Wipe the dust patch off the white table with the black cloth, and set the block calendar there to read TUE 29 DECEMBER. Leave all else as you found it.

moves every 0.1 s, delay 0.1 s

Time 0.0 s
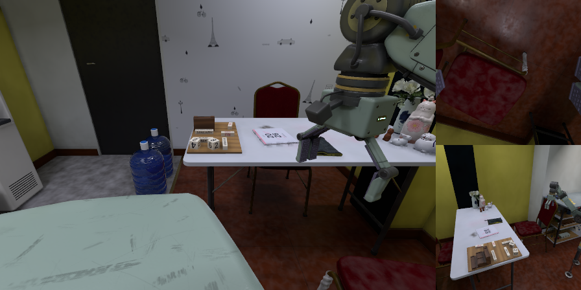C525 R553550326500600500462500593120e587532255 E568525

hold
R500499500
R500495500e500495500
R500489500e500489500
R500484500e500483500
R500480500e500480500
R500475500e499477501
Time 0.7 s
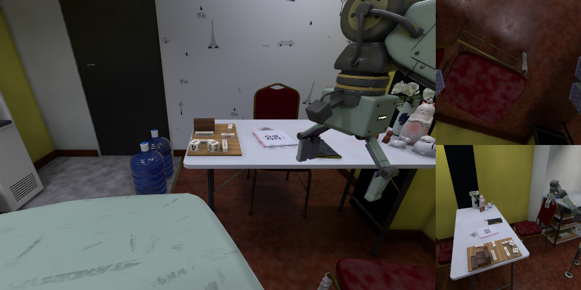C525 R553549326500600500462500593120e587531255 E568525

R500473500e498476501
R500476500e499477500
R500478500e500478500
R500479500e500479500
R500479500e500480500
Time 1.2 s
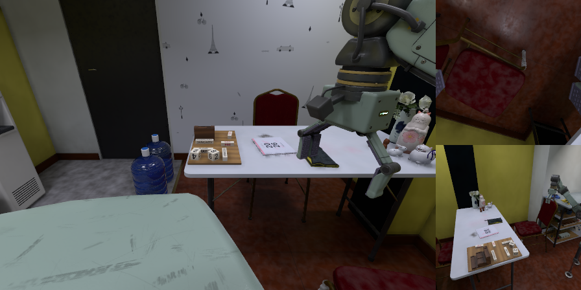C525 R553548326500600500462500593120e587531255 E568525

R500480500e500479500
R500479500e500479500
R500480500e500480500
R500480500e500480500
R500481500e501480500
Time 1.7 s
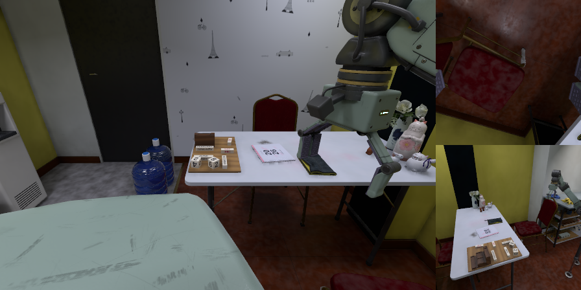C525 R553548326500600500462500593120e587531255 E568525

R500479500e500478500
R500478500e500478500
R500478500e500478500
R500479500e500479500
R500481500e500480500
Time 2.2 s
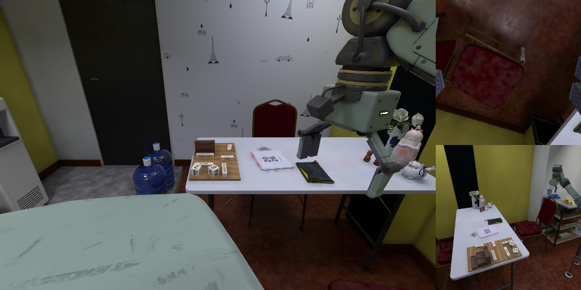C525 R553548326500600500462500593120e587531255 E568525

R500480500e500480500
R500480500e500480500
R500480500e500480500
R500482500e501481500
R500487500e503483499
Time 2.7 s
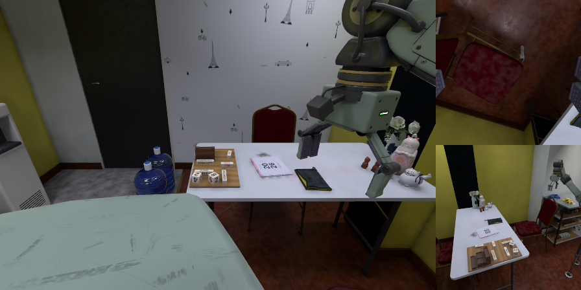C525 R553548326500600500462500593120e587531255 E568525

R500492500e502488499
hold
hold
hold
hold
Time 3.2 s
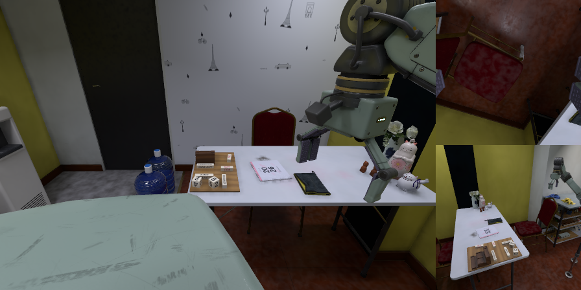C525 R553550326500600500462500593120e588532254 E568525

hold
B504503503
B511507508
B518511513
R501501502 B524515518
B530520523
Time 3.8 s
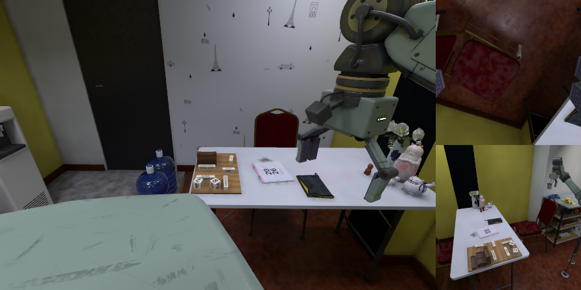C525 R553550326500600500462500593120e588532254 E568525

B535524527
B541528531
B545530534
B549533538
B553537541
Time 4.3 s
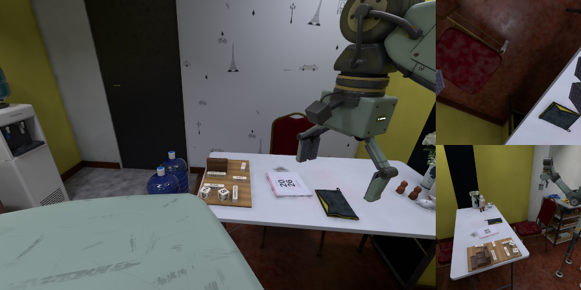C525 R553550326500600500462500593120e587532255 E568525

B556539544
B558541545
B560542547
B561542547
B561542548
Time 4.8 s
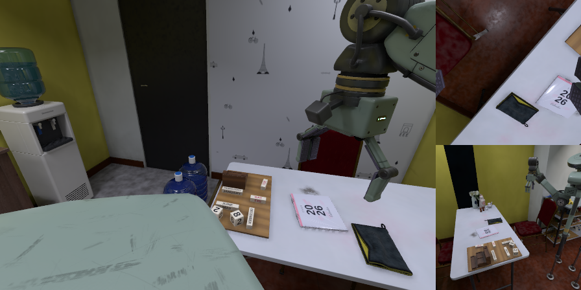C525 R553550326500600500462500593120e587532255 E568525

B560542547
B559541546
B556538543
B555537542
B551535539
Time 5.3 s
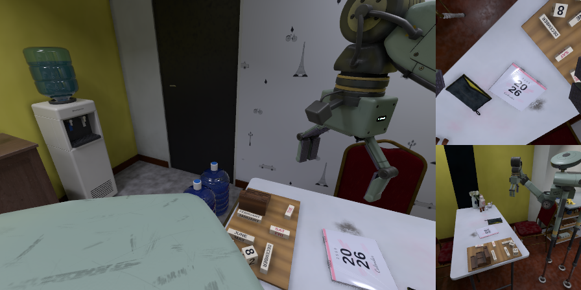C525 R553550326500600500462500593120e587532255 E568525

B546532536
B541528532
B537525528
B533521524
B527517520
